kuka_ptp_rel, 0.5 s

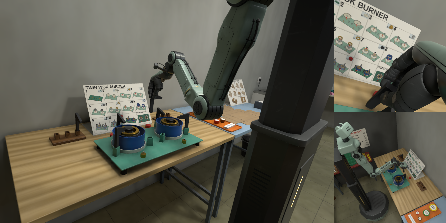R joints 15 9 116 7 -86 4, 605 -85 250, 6 13 -99, 97 -25 2, 6, tips 20 43 148, 31 68 150, 8 68 150, -14 52 67. Torso joints 769. Base. Camera -247 589 503, 70 -65 -30, -66 -75 10

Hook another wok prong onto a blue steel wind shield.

PTP_REL {A1 5.61, A2 -5.12, A3 7.29, A4 14.63, A5 -7.38, A6 -19.44}
GRIP(0.0)
